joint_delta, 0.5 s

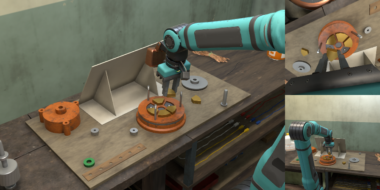R joints 3 -18 130 -1 58 6, 485 -24 130, 17 -2 -99, 14 99 0, 32. Camera -311 791 841, 64 -55 -54, -65 -76 0

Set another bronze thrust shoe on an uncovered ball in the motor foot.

R524524520520451393468
